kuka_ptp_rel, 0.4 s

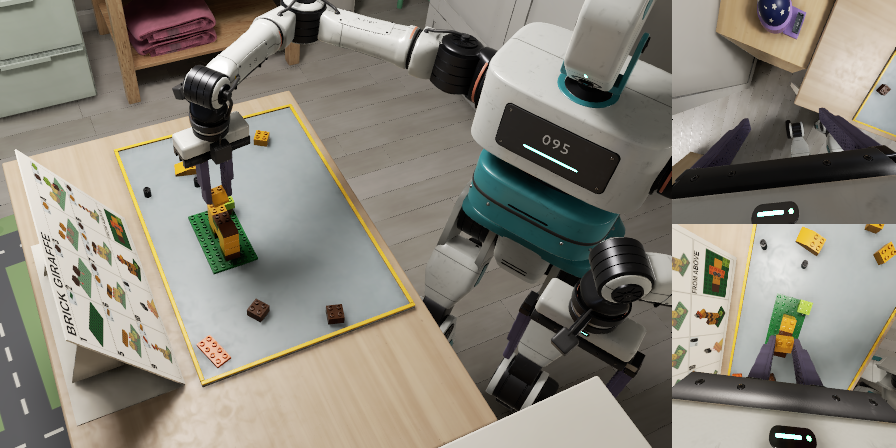R joints 99 77 -93 87 -88 96 121, 436 -508 160, 0 0 -100, -93 36 0, 31. L joints 112 36 -90 89 -72 103 -125, 475 180 284, 0 0 -100, 0 -100 0, 128. Torso joints 326. Base. Camera 1082 162 1193, -54 -33 -77, -58 81 6

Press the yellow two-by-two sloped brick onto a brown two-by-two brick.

R: PTP_REL {A1 1.38, A2 -0.12, A3 -5.60, A4 1.01, A5 0.69, A6 -4.10, A7 6.92}
R: GRIP(19.9)
L: PTP_REL {A1 0.04, A2 -0.02, A3 0.02, A4 -0.08, A5 0.03, A6 0.06, A7 -0.04}
